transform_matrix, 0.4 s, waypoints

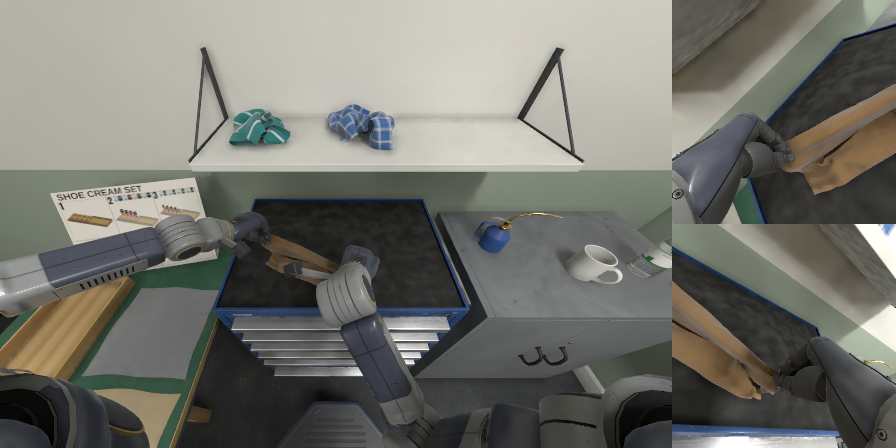R 408 -33 1066, 18 0 -98, 94 -30 17, 0, tips 16 49 124, 22 54 127, 5 47 125, -12 47 122, -28 49 109. L 522 202 1058, 20 -14 -97, -89 40 -24, 0, tips 13 -51 123, 21 -48 125, 3 -50 127, -13 -47 122, -28 -48 110. Base. Head 0 46. Camera 113 2 1549, 70 0 -72, 0 -100 0
right matrix: 0.295 0.939 0.179 0.408 0.954 -0.299 -0.004 -0.033 0.050 0.172 -0.984 1.066; gripper: 0.000; thumb: 0.016 0.049 0.124; index: 0.022 0.054 0.127; middle: 0.005 0.047 0.125; ring: -0.012 0.047 0.122; little: -0.028 0.049 0.109
left matrix: -0.419 -0.886 0.199 0.522 -0.906 0.397 -0.145 0.202 0.049 -0.241 -0.969 1.058; gripper: 0.000; thumb: 0.013 -0.051 0.123; index: 0.021 -0.048 0.125; middle: 0.003 -0.050 0.127; ring: -0.013 -0.047 0.122; little: -0.028 -0.048 0.110
base: 0.000 0.000 0.000
head: 0.002 0.798

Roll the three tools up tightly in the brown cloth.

right matrix: 0.296 0.939 0.177 0.393 0.954 -0.300 -0.004 -0.028 0.049 0.170 -0.984 1.051; thumb: 0.018 0.075 0.111; index: 0.019 0.033 0.118; middle: 0.005 0.039 0.121; little: -0.028 0.050 0.109
left matrix: -0.419 -0.886 0.199 0.510 -0.907 0.396 -0.144 0.206 0.049 -0.240 -0.969 1.050; thumb: 0.018 -0.076 0.110; index: 0.019 -0.033 0.118; middle: 0.005 -0.039 0.121; ring: -0.013 -0.048 0.122
base: 0.001 0.000 0.000
